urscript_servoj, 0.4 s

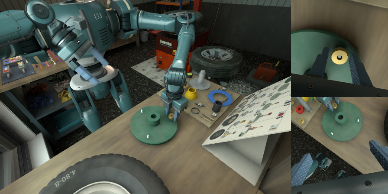R joints 102 45 -77 140 -92 74 -132, 328 -50 291, 33 43 -84, 78 -63 -1, 110. L joints 87 35 -108 90 -92 71 -31, 488 164 44, 0 0 -100, 100 4 0, 39. Torso joints 436. Base. Camera 767 -158 526, -63 41 -66, 59 80 -6
servoj([1.7765, 0.7912, -1.3455, 2.4440, -1.5997, 1.2907, -2.3000]) # right
rq_move(0) # right
servoj([1.5265, 0.6037, -1.8850, 1.5784, -1.6115, 1.2320, -0.5468]) # left
rq_move(164) # left
set_torso([0.436])
set_base([0.000, 0.000, 0.0000])

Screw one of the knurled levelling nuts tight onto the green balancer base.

servoj([1.7754, 0.7911, -1.3467, 2.4446, -1.6016, 1.2902, -2.2996]) # right
servoj([1.5192, 0.6053, -1.8760, 1.5774, -1.6168, 1.2370, 0.3522]) # left
